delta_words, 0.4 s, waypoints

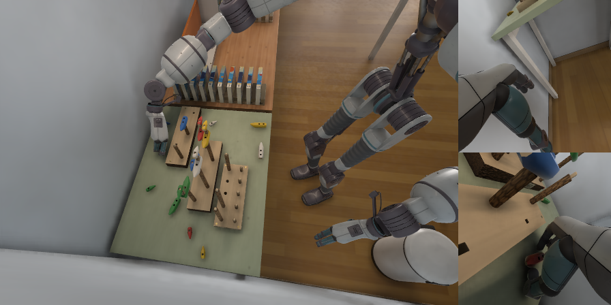R -381 863 489, -37 91 -16, 25 -7 -97, 28, tips 24 24 133, 25 92 135, 9 54 93. L 348 975 123, 0 100 0, 96 0 27, 119, tips 21 14 152, 30 -130 154, 6 -130 154. Base. Camera 1627, -7 89 46, 100 8 0

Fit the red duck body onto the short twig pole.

R down 1 close 6t500504500i500495500m500500500 Lt500500500i500500500m500500500 B500500500
